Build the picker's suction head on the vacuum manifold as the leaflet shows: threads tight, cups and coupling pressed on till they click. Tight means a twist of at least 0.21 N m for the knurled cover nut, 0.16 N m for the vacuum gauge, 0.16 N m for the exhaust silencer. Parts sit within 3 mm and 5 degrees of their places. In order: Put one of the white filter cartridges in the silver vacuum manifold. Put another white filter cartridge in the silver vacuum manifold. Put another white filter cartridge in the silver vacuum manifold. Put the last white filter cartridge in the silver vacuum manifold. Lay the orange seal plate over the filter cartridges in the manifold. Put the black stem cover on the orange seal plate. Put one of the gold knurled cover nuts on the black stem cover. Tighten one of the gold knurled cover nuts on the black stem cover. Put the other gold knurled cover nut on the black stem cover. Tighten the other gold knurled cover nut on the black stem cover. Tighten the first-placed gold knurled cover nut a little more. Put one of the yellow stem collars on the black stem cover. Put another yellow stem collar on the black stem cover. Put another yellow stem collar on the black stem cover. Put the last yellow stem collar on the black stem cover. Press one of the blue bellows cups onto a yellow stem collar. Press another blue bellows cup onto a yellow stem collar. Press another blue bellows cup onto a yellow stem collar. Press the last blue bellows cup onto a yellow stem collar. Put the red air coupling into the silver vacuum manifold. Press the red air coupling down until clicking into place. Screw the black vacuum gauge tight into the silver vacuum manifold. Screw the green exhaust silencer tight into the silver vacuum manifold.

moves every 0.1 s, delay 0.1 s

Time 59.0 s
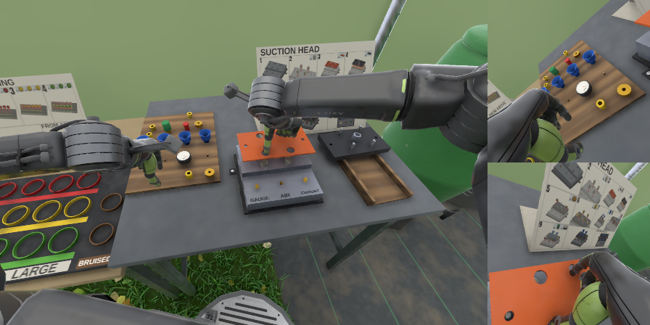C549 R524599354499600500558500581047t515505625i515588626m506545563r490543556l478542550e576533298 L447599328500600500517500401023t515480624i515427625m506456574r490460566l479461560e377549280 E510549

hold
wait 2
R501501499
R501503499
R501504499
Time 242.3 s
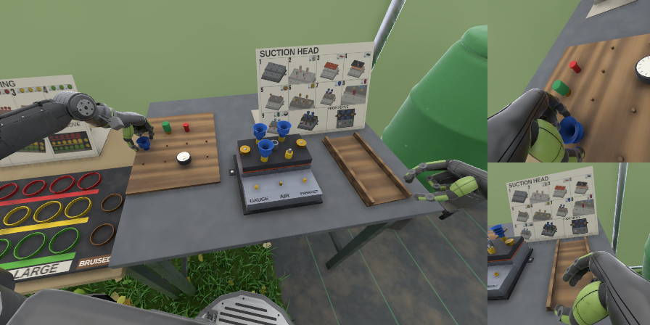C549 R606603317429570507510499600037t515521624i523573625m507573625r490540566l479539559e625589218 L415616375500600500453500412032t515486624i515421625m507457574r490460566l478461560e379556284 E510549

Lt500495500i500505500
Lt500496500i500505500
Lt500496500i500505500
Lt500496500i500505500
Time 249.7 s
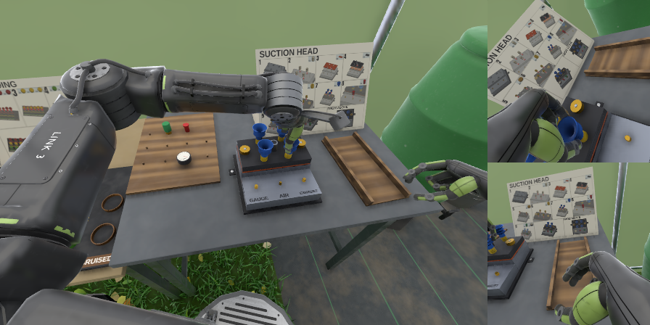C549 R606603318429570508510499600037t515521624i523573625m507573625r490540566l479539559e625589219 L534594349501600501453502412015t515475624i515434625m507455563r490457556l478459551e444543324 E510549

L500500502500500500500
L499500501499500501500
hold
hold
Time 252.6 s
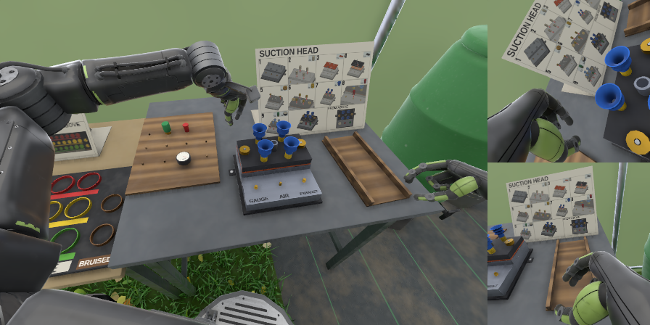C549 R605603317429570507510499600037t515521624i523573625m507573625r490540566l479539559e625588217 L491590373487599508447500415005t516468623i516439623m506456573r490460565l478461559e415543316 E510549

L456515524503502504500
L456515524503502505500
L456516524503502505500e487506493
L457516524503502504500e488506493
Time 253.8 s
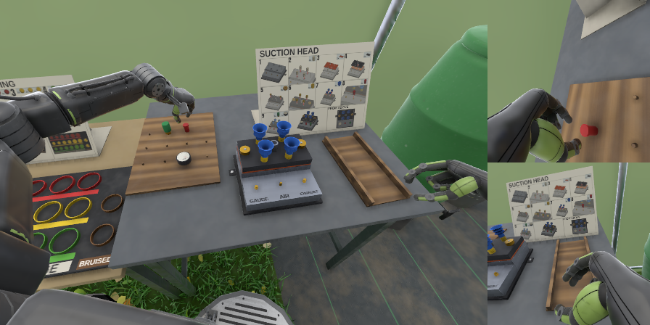C549 R606603317429570507510499600037t515521624i523573625m507573625r490540566l479539559e625588217 L446608399474595518442499419015t515474624i515432625m506457574r490460566l478461560e401552309 E510549

hold
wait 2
L500499500
L501499499
L501499499
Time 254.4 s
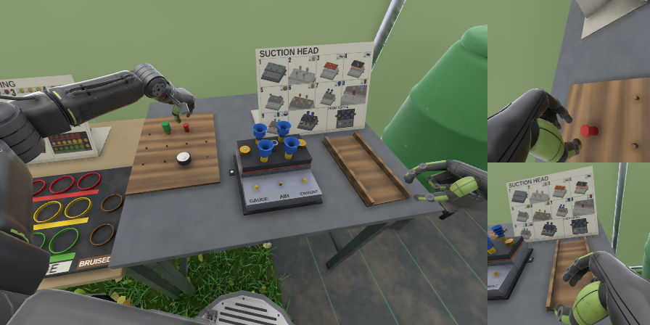C549 R606603317429570507510499600037t515521624i523573625m507573625r490540566l479539559e625588217 L447608399474595518442500419015t515474624i515432625m506457574r490460566l478461560e402552309 E510549

hold
hold
L499509499
L499519498
L499521498
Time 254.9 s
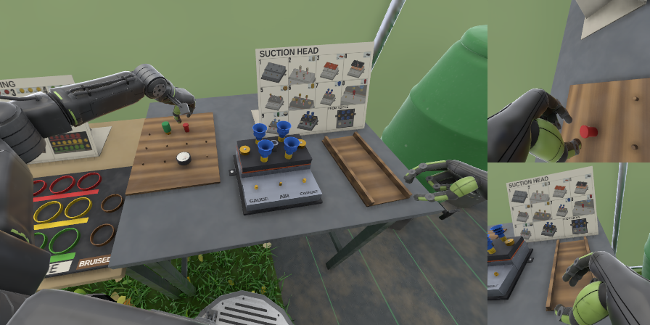C549 R606603317429570507510499600037t515521624i523573625m507573625r490540566l479539559e625588218 L447610399474595518442500419015t515474624i515432625m506457574r490460566l478461560e402553309 E510549

L499516499
L500512499
L500509499
L499504499
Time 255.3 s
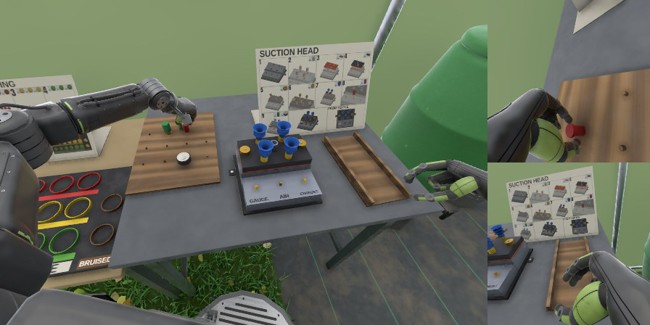C549 R606603317429570507510499600037t515521624i523573625m507573625r490540566l479539559e625588217 L447618399474595518442499419015t515474624i515432625m506457574r490460566l478461560e402557310 E510549

hold
hold
Lt500495500i500504500
hold
Li500504500
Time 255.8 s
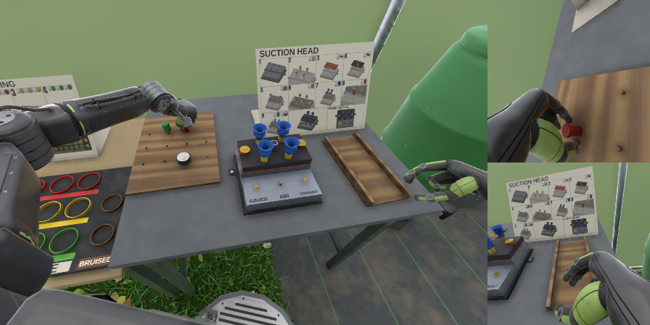C549 R606603317429570507510499600037t515521624i523573625m507573625r490540566l479539559e625588217 L447619399474595518442500419014t515473624i515432625m506457574r490460566l478461560e402557310 E510549

Lt500496500i500504500
Li500504500
Lt500497500i500504500
Lt500499500i500501500
Lt501494498i501506498m500500499r500500498l501500499
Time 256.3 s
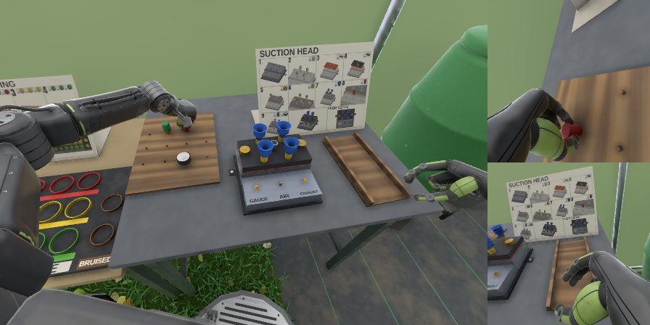C549 R606603317429570507510499600037t515521624i523573625m507573625r490540566l479539559e625588217 L447619399474595518442500419006t515468624i515438626m506457574r490460566l478461560e402557310 E510549

Lt501489496i502511496m500500497r500500497l501500497
Lt501487496i502512496
L500498499i502512496m500500497r500500497l501500497
L500490499m500500497r500500497l501499497
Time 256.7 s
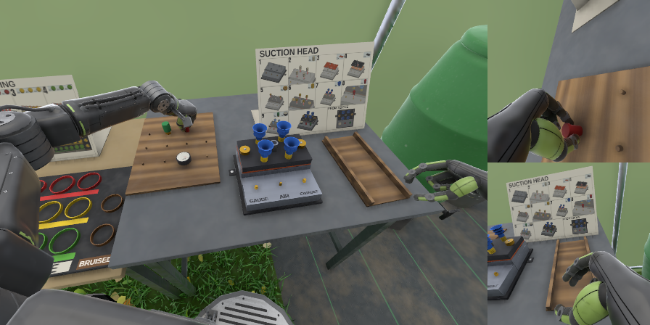C549 R606603317429570507510499600037t515521624i523573625m507573625r490540566l479539559e625588217 L447619399474595518442500419004t515467624i516439625m506456572r490460564l479461557e402557310 E510549

L503480497m500500497r500500497e498489499
L511473489m500500497r500500497l500500498e497485499
L520470481m500500497r500500497l500500498
L527470476
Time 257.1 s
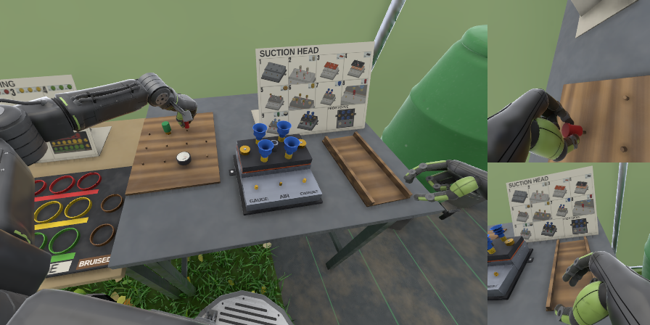C549 R606603317429570507510499600037t515521624i523573625m507573625r490540566l479539559e625588217 L449612397474595518442500419004t515467624i516439625m506456568r490460560l479460554e401553309 E510549

L532470472m500500497r499499498l500499498
L534472471
L534474470
L535476469m500499498r500499499l500499499e509486505
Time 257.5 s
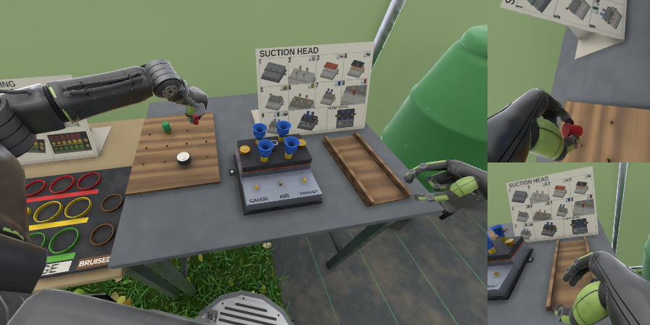C549 R606603317429570507510499600037t515521624i523573625m507573625r490540566l479539559e625588218 L462599386474595518442500419004t515467624i516439625m507456565r490459557l479460552e401548309 E510549

L536477469e511485506
L535479468e515487508
L536480468t502488496r500499499e518487509
L536482468e521488510
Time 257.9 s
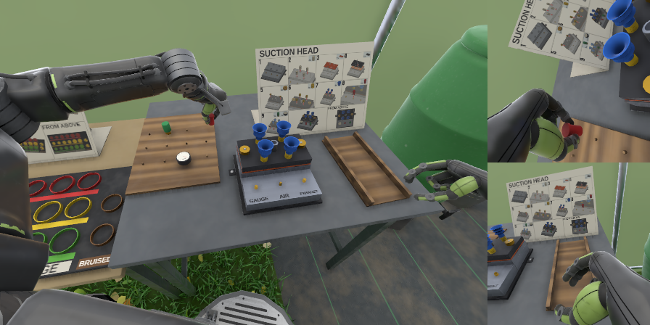C549 R606603317429570507510499600037t515521624i523573625m507573625r490540566l479539559e625588218 L478589372474595518442500419004t515467624i516439625m507455563r490458557l478459551e406542312 E510549

L536483468e524487510
L537484467e527486510
L537485467e530487510
L537488467e532487509
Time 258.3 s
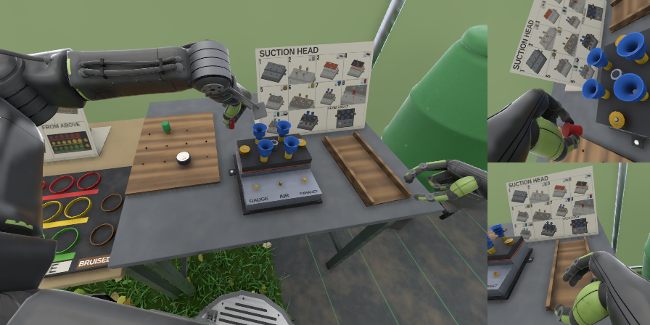C549 R606603317429570507510499600037t515521624i523573625m507573625r490540566l479539559e625588218 L495582358474595518442500419004t515467624i516439625m507455563r490458556l478459551e416536316 E510549

L538492466
L538496466
L538501466
L536510468
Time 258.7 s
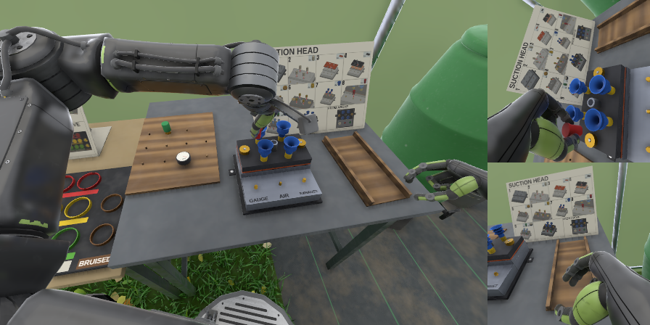C549 R605603317429570507510499600037t515521624i523573625m507573625r490540566l479539559e624588218 L512579343474595518442500419004t515467624i516439625m507455563r490458556l478459551e432531320 E510549

L532521471e539504504
L522533479
L511542487
L504541494
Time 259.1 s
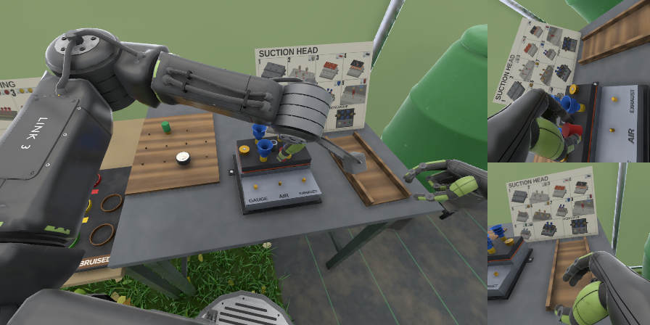C549 R605603317429570507510499600037t515521624i523573625m507573625r490540566l479539559e624588218 L526588331474595518442499418004t515467624i516439625m507455563r490458556l478459551e448534322 E510549

L500533498
L499524499500501499500
L499517499
L499508499e502502500
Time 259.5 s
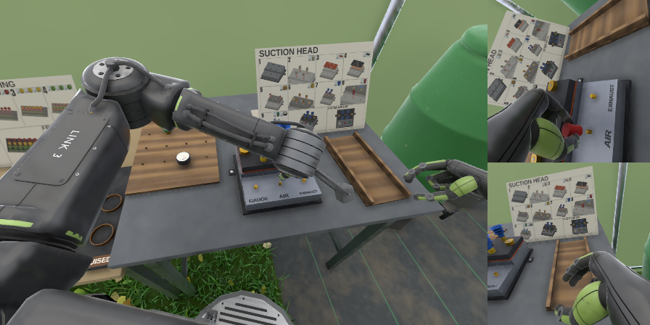C549 R605603317429570507510499600037t515521624i523573625m507573625r490540566l479539559e624588218 L527603330475595518442499419004t515467624i516439625m507455563r490458556l478459551e451543323 E510549

hold
L498499499
hold
hold
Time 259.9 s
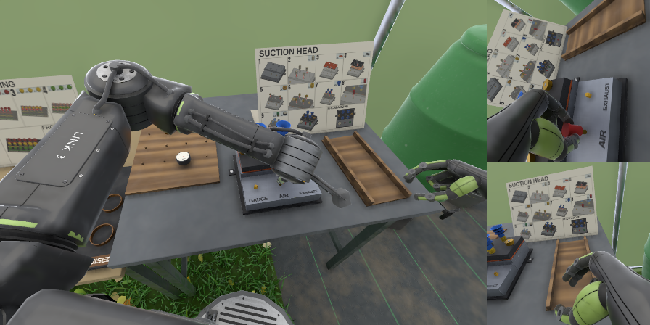C549 R605603317429570507510499600037t515521624i523573625m507573625r490540566l479539559e624588218 L527606330475595518441500419004t515467624i516439625m507455563r490458556l478459551e451543323 E510549

L498500500
L497501500
L498503500
L499504499
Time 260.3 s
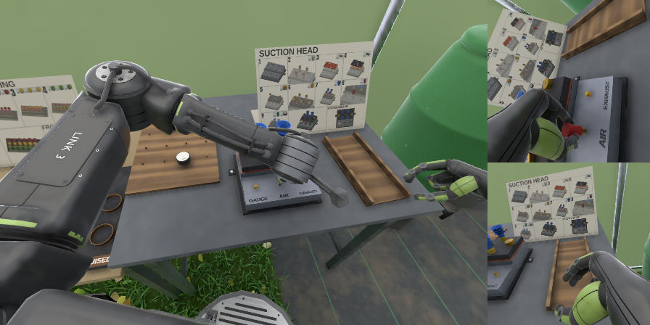C549 R605603317429570507510499600037t515521624i523573625m507573625r490540566l479539559e624588218 L526606330475595518442500419004t515467624i516439625m507455563r490458556l478459551e451544323 E510549

L499504499
L499504499
L499504499
L499505499
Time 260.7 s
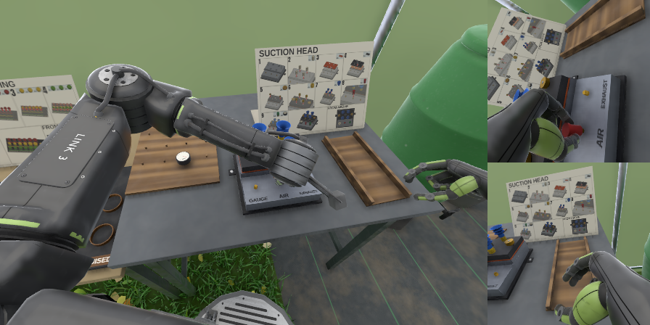C549 R605603317429570507510499600037t515521624i523573625m507573625r490540566l479539559e624588218 L527608330475595518441500419004t515466624i516439625m507455563r490458556l478459551e451545323 E510549

L498507499
L498507499
L499498500500500500500
hold
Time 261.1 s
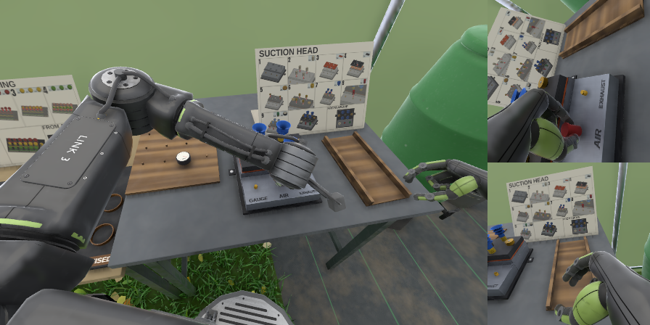C549 R605603317429570507510499600037t515521624i523573625m507573625r490540566l479539559e624588218 L527609330475595518441500419004t514466623i516439625m507455563r490458556l478459551e451546324 E510549

hold
L498499499
hold
hold
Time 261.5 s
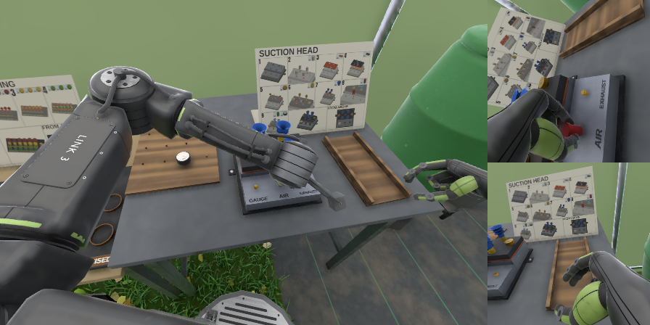C549 R605603317429570507510499600037t515521624i523573625m507573625r490540566l479539559e624588218 L527609330475595518441500419004t515466624i516439625m507455563r490458556l478459551e451546323 E510549

Rt501501500
Rt518509500i501512501m500506502r500500502l500500501
Rt542528491i503537496m500524503r499501521l500499507
Rt550548475i503553484m499558493r495531550l496509531
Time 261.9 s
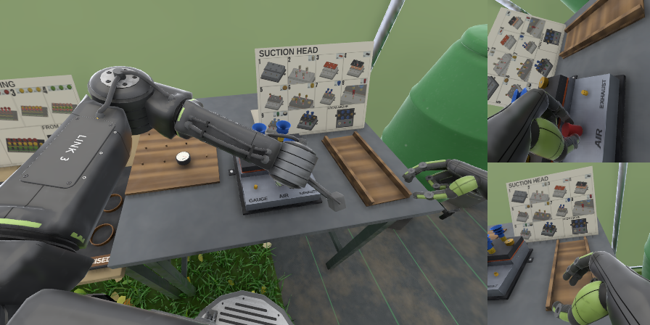C549 R605603317429570507510499600038t527526625i524581626m507577627r490540568l479539560e624588218 L527609330475595518441500419004t515466624i516439625m507455563r490458556l478459551e451546323 E510549

Rt532560460i501548478m498568478r493584542l487545543
Rt500557457i500531479m498544481r493600506l479578520
Rt487536472i500516486m498522483r497565485l483569496
Rt493513489i500506494l492536483
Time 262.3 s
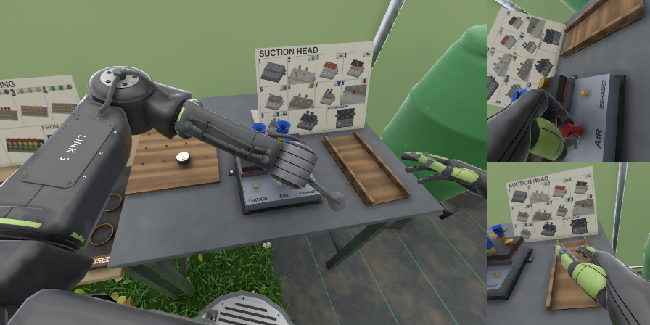C549 R605603317429570507510499600032t567594580i526637603m505646610r482630610l461600602e624588218 L527609330475595518441500419004t515466624i516439625m507455563r490458556l478459551e451546323 E510549

Rt496499502i496490510m499494504r501500500l499510491
Rt496485511i491458526m499455521r501476513l502492505
Rt486471514i492427526m500410504r504426509l508456513
Rt475460507i496425512m502410465r507409471l517426491 Lt503488497r500499500
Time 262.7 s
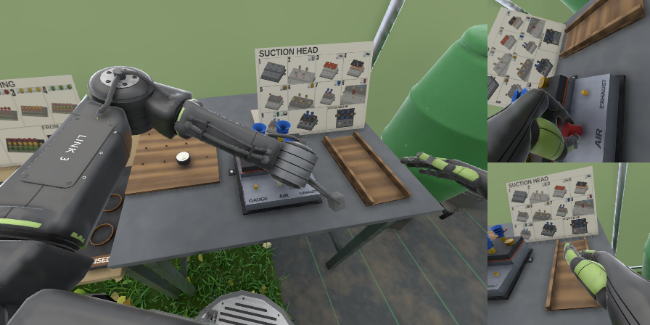C549 R605603317429570507510499600009t556593584i519613620m503619623r483621614l460612596e624588218 L527609330475595518441500419004t515466624i516439625m507455563r490458556l478459551e451546323 E510549

Rt469458495m503445449r506436451l516437466
Rt478472493i500481497m502484466r503477460l518472458
Rt489486495l506495479
Rt495496497i500496499m500499497r500499493l500499492
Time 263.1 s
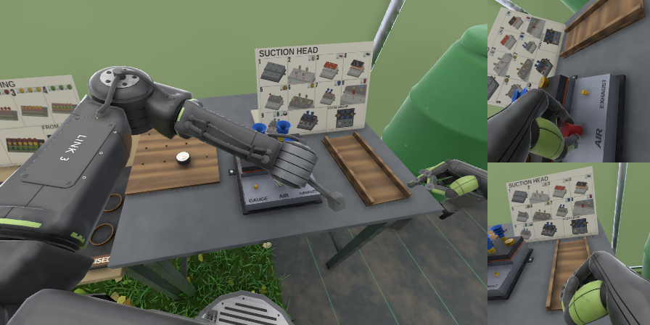C549 R605603317429570507510499600000t526547583i517553626m506544576r490540572l478539565e624588218 L527609330475595518441500419004t516466624i516439625m507455563r490457556l478459551e451546323 E510549

Rt498498499i500496499r500501495l500500497 Lt502492498i501508498
Rt498498499r500501497 Lt500498499i500502499
Rt499499499 Lt500501500i500499500
Rt499500499 Lt500503500i500497500
Rt499500499 Lt500506500i500495500m500500501
